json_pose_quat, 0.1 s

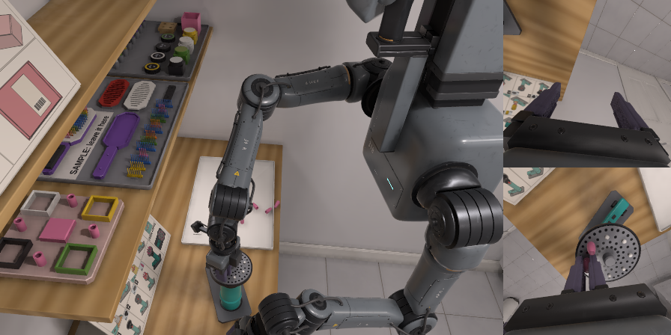R 477 68 213, 0 -1 -100, -55 -84 1, 12. L 478 301 204, 47 6 -88, -2 100 6, 94. Base. Camera 515 698 1175, -11 -73 -67, -99 12 4
{"right": {"position": [0.477, 0.068, 0.213], "rotation": [0.004, 0.958, -0.287, -0.001], "gripper": 0.012}, "left": {"position": [0.478, 0.301, 0.204], "rotation": [0.245, -0.001, 0.969, 0.031], "gripper": 0.094}, "base": [0.000, 0.000, 0.000]}

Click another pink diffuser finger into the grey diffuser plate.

{"right": {"position": [0.478, 0.067, 0.206], "gripper": 0.000}}
